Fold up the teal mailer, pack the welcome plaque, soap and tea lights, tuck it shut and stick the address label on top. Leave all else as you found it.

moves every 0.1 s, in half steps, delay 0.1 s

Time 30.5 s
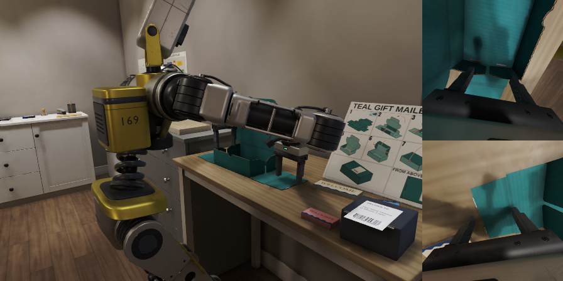C513 R563588489497600505447494584081e560530414 L512575560499600499415499447079e450496585

R501516508500496500500
R501514508
R497510510 L494530500
R494504513
R491502516
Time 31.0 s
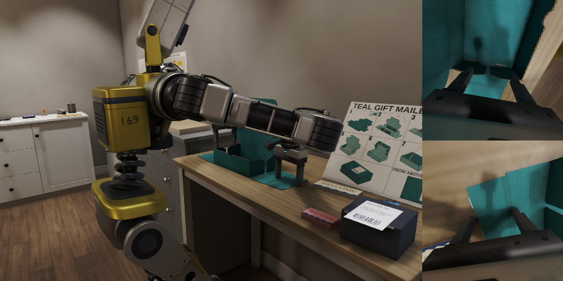C513 R563591490497600505445494583081e560531416 L512575560499600499415499447082e450494585

R493500515
R494492510
R494480510 L497530500501500498500
R491470513502498501497
R490464518
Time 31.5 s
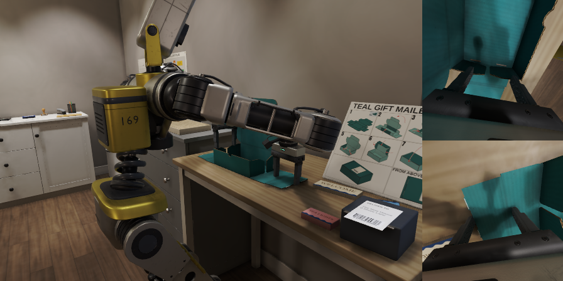C513 R562589492498600504445496583082e560531418 L512575560499600500415499447082e450494585

R484462525
R480462530 L494530500
R476464537
R472470542
R469478545
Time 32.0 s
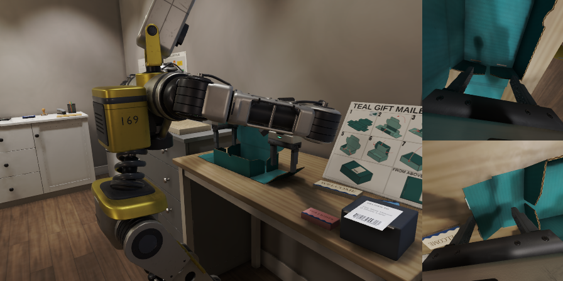C513 R559579496499600503444497583080e562527423 L512575560500600500415500447082e450494585

R475486539505500504484
R503484503 L494530500
R537482463503500503467
R556488438
R557500433502500501479
